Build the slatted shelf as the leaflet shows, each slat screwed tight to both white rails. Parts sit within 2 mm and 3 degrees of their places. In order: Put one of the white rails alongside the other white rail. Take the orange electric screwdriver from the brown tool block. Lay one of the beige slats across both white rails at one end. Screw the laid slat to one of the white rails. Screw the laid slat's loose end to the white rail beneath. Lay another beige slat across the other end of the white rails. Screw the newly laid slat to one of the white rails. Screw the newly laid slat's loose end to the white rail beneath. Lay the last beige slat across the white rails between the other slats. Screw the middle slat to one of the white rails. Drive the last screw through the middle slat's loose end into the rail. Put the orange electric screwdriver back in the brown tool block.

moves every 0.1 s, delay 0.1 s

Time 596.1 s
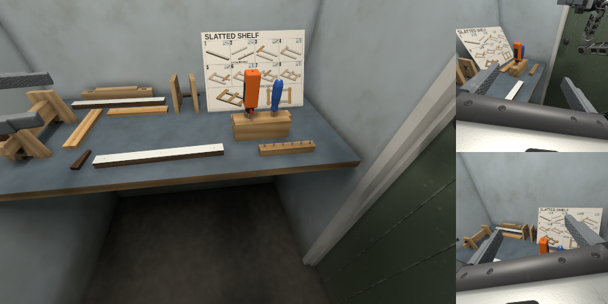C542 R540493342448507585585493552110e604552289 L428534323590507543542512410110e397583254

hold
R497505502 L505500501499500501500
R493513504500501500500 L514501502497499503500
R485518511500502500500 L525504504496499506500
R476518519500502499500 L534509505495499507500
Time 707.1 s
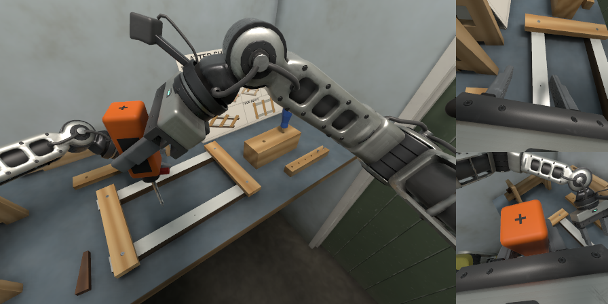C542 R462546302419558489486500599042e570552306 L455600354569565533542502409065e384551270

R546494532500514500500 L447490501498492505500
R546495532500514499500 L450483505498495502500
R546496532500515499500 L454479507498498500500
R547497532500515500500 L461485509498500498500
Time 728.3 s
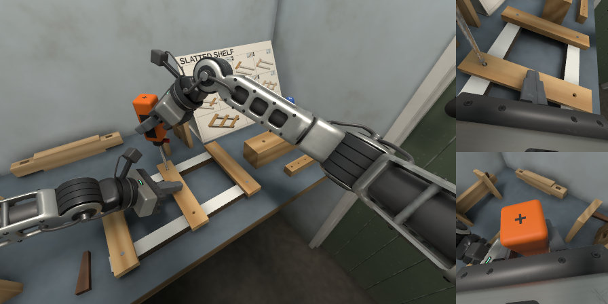C542 R449565348419558511513500599042e552555307 L468602331561556556568500426000e379557257

hold
R501505501
hold
R500506501
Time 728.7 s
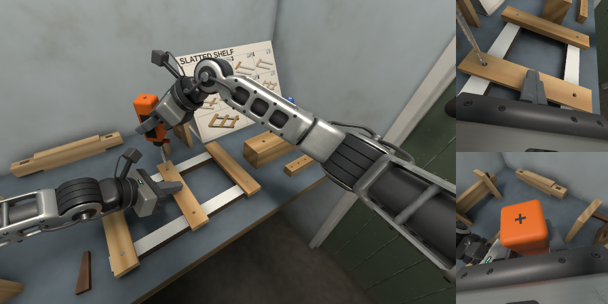C542 R449565348419558511513499599042e553556307 L468602331561556556568500426000e379557257

R500507501 L499505501
hold
R501509501
hold
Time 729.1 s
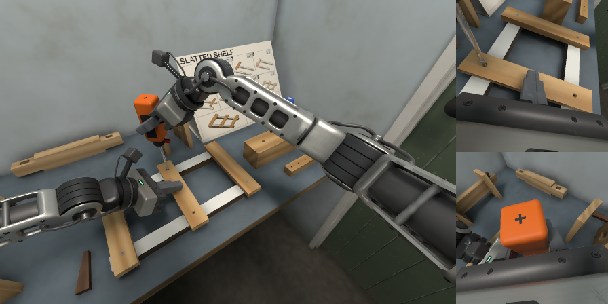C542 R449565348419557511513499599042e553556307 L468602331561556556568500426000e379557257

R501510501
R500511502499500499500
hold
R500511501
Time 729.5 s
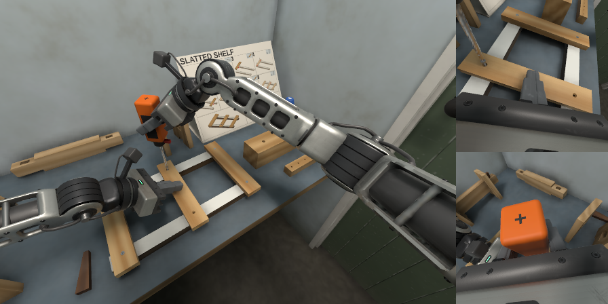C542 R450565348418557511513500599042e553556307 L468602331561556556567500426000e379557257

hold
hold
hold
hold
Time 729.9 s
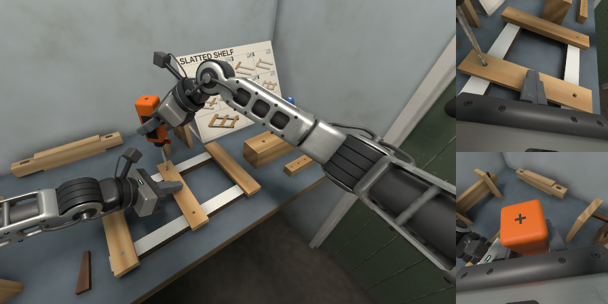C542 R450565348418557510512499599042e553556307 L468602331561556556567500426000e379557257

hold
R500512502
R500514502
R501515502
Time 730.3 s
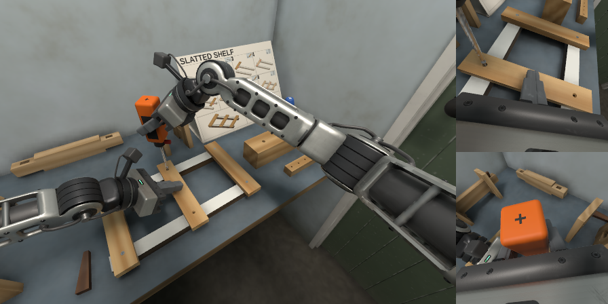C542 R450566348418557510512500599042e553556307 L468602331561556556567500426000e379557257

R501516502
R500516502
R500516502
R500516502
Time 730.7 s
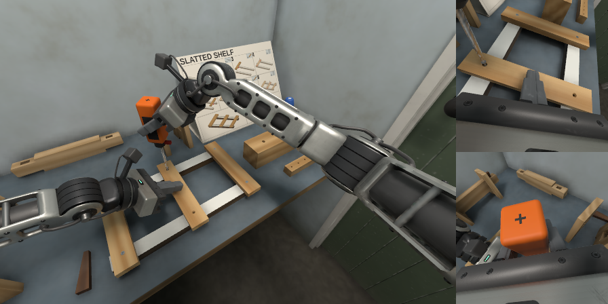C542 R450566348418556510512500599042e553557307 L468602331561556556568500426000e379557257

R500516502
R500516502
R500516502
R500516502
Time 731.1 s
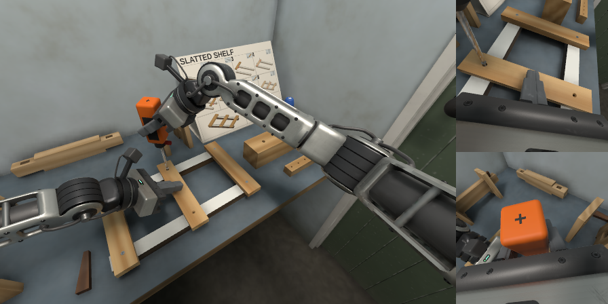C542 R450566348418556510512499599042e553557307 L468602331561556556567500426000e379557257

R500516502
R500516502
R500516502
R500516502
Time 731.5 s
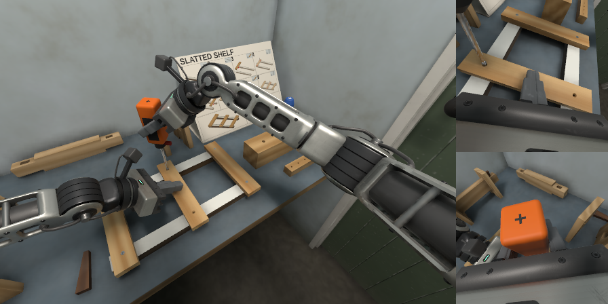C542 R450567348418556510512499599042e553557307 L468602331561556556568500426000e379557257

R500516502
R500516502
R500516502
R500516502
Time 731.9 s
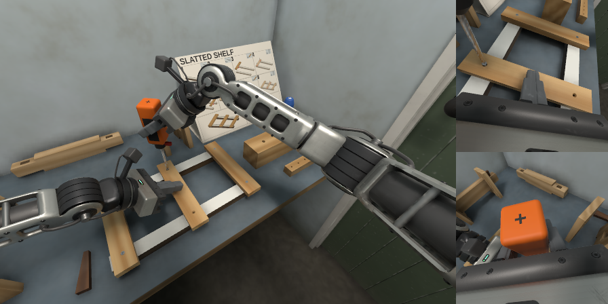C542 R450567348418556510512499599042e553557307 L468602331561556556568500426000e379557257

R500516502
R500516502
R500517502
hold
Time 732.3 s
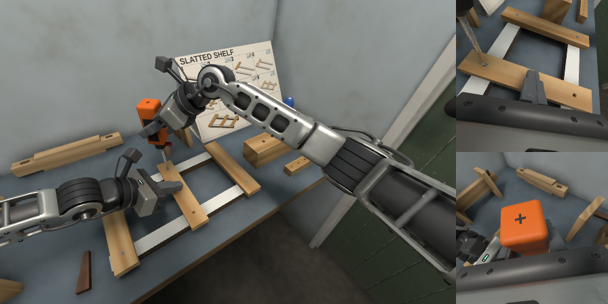C542 R450567348418556510512499599042e553558307 L468602331561556556568500426000e379557257

hold
R500517502
hold
R500517502
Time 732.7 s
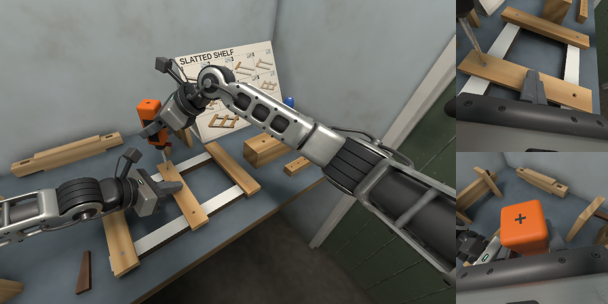C542 R450568348418556510512499599042e553558307 L468602331561556556568500426000e379557257

hold
hold
hold
hold
